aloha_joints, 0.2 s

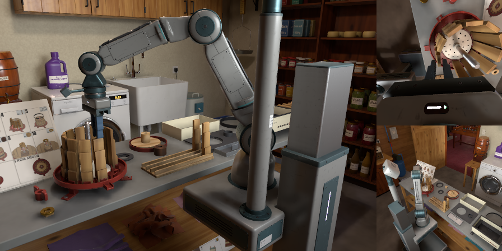R joints -50 22 4 92 -2 66 -37, 370 410 961, 0 0 -100, 100 2 0, 16. Torso joints 403. Base. Camera -539 772 1265, 74 -61 -28, -63 -78 1
[-0.867, 0.384, 0.075, 1.603, -0.030, 1.153, -0.643, 0.15, 0.403, 0.000, 0.000, 0.000]

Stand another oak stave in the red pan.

[-0.819, 0.303, 0.071, 1.637, -0.022, 1.202, -0.696, 0.15, 0.403, 0.000, 0.000, 0.000]
